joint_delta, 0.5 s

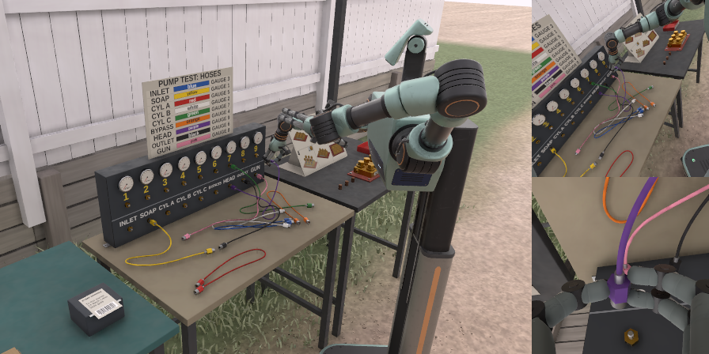R joints -2 63 93 50 -78 -39, 463 -585 152, 22 -22 -95, 72 69 1, 13, tips 0 -17 129, 12 14 131, -12 12 131. L joints 2 137 135 36 49 133, 351 98 554, 4 -94 -34, -91 11 -40, 126, tips 0 102 126, 12 -103 129, -12 -103 129. Torso joints 828. Base. Camera 487 1387 981, 0 -91 -42, -100 -2 3

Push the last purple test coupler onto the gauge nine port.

R604443392474495308487t500511495i500489494m500490495 L503497502496498504500t500500500i500500500m500500500 B500500500
